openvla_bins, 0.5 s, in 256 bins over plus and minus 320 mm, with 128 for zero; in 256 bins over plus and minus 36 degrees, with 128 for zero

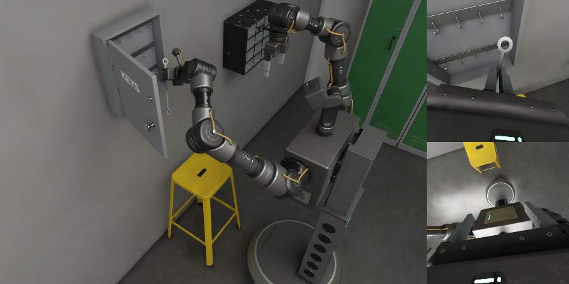R 240 -299 1325, 0 72 69, 59 -56 58, 110. L -196 -283 1392, -56 -14 82, 83 -14 54, 8. Camera 2110, 0 -72 -70

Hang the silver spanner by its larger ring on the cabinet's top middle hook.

128 128 128 128 128 128 255 103 106 100 189 90 87 3
